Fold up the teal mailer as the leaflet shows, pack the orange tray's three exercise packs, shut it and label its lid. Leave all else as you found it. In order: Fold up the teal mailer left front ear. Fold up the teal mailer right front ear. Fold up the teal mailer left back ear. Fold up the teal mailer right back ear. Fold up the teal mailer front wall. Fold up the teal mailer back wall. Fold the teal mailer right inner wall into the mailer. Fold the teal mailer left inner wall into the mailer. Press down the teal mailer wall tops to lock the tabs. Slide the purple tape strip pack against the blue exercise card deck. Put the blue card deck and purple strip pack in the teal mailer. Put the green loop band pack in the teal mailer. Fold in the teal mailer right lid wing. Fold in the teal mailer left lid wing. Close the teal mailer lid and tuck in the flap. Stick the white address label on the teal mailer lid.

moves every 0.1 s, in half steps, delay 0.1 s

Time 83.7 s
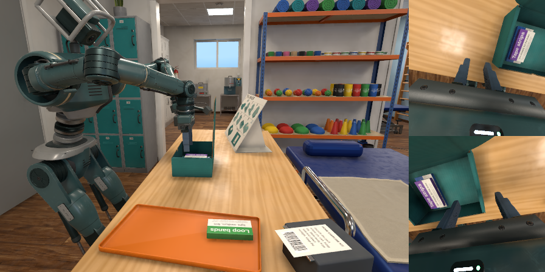C514 R489567462505600500490500400074e439494410 L482563543526597498492500400030e444487611

R497500376499502488500e435498422
R501502379499502488500e437496434
R508506383497504488503
R522512387497504486500
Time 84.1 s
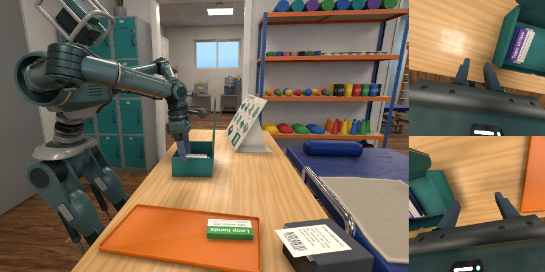C514 R489568436514599499489500401074e426493393 L482563543526597498492500400030e444487611

R535518392499504486500
R544524399499504488500
R546524405497504488500
R545524409497506486500
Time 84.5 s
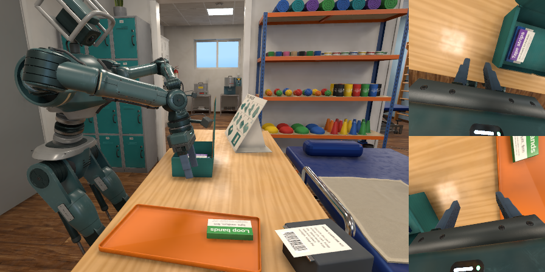C514 R496572414522597497486500401077e418497387 L482563543526597498492500400030e444487611

R543522413497506486500
R540520419497504486500
R536518426497502486503
R535516432497504486500
